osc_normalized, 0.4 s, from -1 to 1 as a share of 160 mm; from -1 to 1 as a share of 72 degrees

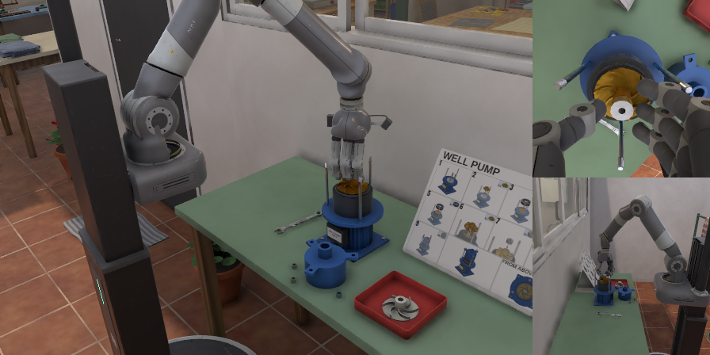R 513 -230 234, 0 0 -100, -82 -57 0, 34, tips 0 -30 176, 30 27 178, 0 28 178, -30 26 178. Camera -330 -1245 891, 44 78 -45, 85 -53 -8

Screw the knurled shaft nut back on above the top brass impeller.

[-0.004, -0.005, 0.001, -0.003, 0.001, 0.615, 0.54, 0.000, 0.000, 0.000, 0.000, 0.000, 0.000, 0.000, 0.000, 0.000, 0.000, 0.000, 0.000]
